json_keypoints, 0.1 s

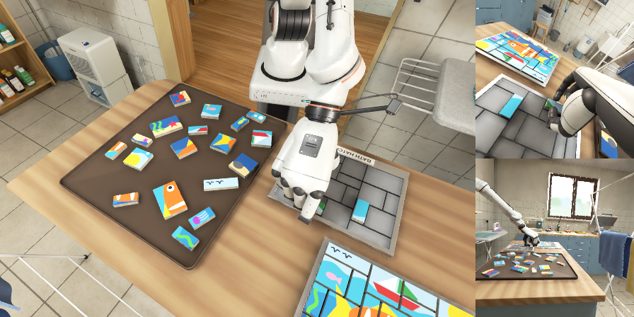R 651 116 21, 5 17 -98, 95 -32 0, 8, tips 24 46 155, 26 86 157, 9 64 88, -14 60 79, -31 59 72. Base. Camera 951 10 526, -61 -13 -78, -20 98 0
{"arm": {"points": [644.5, 95.8, 139.4, 637.7, 120.2, 21.3, 663.9, 111.5, 21.2], "thumb": [24.3, 46.2, 154.8], "index": [25.7, 86.1, 156.7], "middle": [9.3, 64.2, 88.5], "ring": [-14.2, 60.5, 79.3], "little": [-31.2, 59.3, 72.4]}, "base": [0.0, 0.0, 0.000]}

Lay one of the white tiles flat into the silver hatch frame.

{"arm": {"points": [644.8, 94.6, 136.4, 641.6, 117.7, 18.3, 660.5, 111.2, 18.2], "thumb": [25.2, 55.6, 151.0], "index": [27.1, 77.1, 152.4], "middle": [9.3, 63.6, 88.8], "ring": [-14.6, 60.2, 79.1], "little": [-30.5, 59.3, 72.5]}}
